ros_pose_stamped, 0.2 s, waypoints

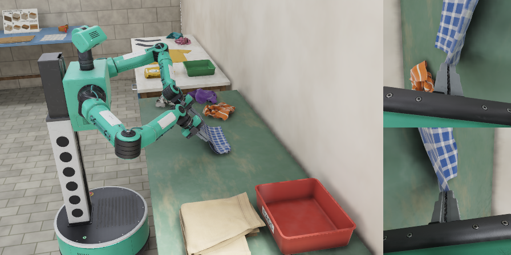R 610 -327 99, 69 -1 -72, 72 0 69, 2. L 618 -39 99, 69 0 -72, -72 1 -69, 2. Base. Camera 289 -1908 968, 14 88 -45, 98 -17 -3
right_pose: {position: {x: 0.6100, y: -0.3265, z: 0.0995}, orientation: {x: 0.657, y: 0.656, z: 0.258, w: 0.267}}
right_gripper: {position: 0.0022}
left_pose: {position: {x: 0.6176, y: -0.0393, z: 0.0992}, orientation: {x: -0.653, y: 0.660, z: -0.261, w: 0.265}}
left_gripper: {position: 0.0022}
base: {forward: 0.0000, left: 0.0000, turn_left: 0.000}

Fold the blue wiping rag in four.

right_pose: {position: {x: 0.5804, y: -0.3214, z: 0.0695}, orientation: {x: 0.655, y: 0.657, z: 0.260, w: 0.267}}
right_gripper: {position: 0.0012}
left_pose: {position: {x: 0.5880, y: -0.0342, z: 0.0692}, orientation: {x: -0.652, y: 0.659, z: -0.263, w: 0.267}}
left_gripper: {position: 0.0011}
base: {forward: 0.0001, left: 0.0006, turn_left: 0.000}
